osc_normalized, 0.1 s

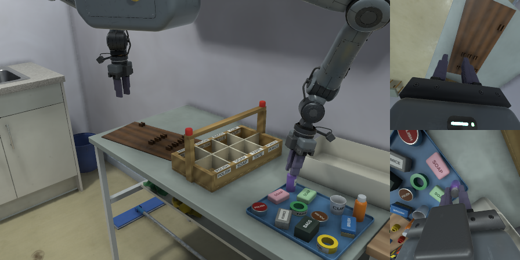R 216 -400 84, -14 15 -98, 74 67 0, 21. L 233 311 248, -1 0 -100, 100 -2 -1, 34. Base. Camera -795 -622 666, 79 46 -40, 49 -87 -3

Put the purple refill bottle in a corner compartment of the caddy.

[0.000, 0.000, 0.000, 0.000, 0.000, 0.000, 0.65, 0.000, 0.000, 0.000, 0.000, 0.000, 0.000, 0.27, 0.000, 0.000, 0.000]
